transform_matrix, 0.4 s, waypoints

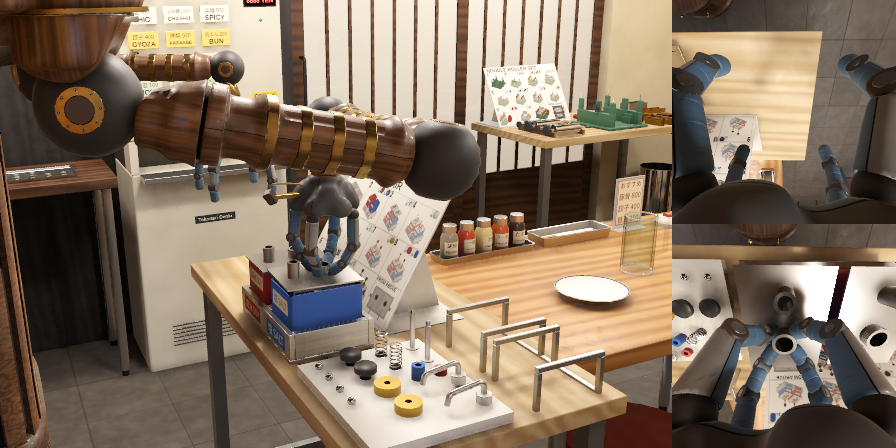R 520 92 139, -5 4 -100, 70 71 -1, 26, tips 0 -22 179, 23 0 178, 0 24 179, -23 0 179. L 498 570 194, 1 -1 -100, -70 71 -1, 176, tips 0 98 179, 97 0 179, 0 -98 179, -98 0 179. Base. Camera -26 -1191 639, 39 87 -29, 91 -42 -2
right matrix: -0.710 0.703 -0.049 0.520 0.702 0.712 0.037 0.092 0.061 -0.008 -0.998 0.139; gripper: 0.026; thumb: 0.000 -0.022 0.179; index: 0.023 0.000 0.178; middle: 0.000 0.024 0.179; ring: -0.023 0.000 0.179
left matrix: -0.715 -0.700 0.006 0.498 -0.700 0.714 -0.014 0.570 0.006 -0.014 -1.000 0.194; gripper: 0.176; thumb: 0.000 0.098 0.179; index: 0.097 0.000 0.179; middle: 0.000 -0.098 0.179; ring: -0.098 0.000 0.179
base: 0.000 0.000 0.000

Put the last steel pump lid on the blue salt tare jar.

right matrix: -0.710 0.703 -0.040 0.523 0.703 0.711 0.021 0.089 0.043 -0.013 -0.999 0.137; gripper: 0.012; thumb: 0.000 0.001 0.166; index: -0.007 0.000 0.159; middle: -0.001 -0.008 0.158; ring: 0.008 0.000 0.159
left matrix: -0.715 -0.700 0.006 0.498 -0.700 0.714 -0.015 0.570 0.006 -0.015 -1.000 0.194; index: 0.098 0.000 0.179; middle: 0.001 -0.098 0.179; ring: -0.098 0.001 0.179
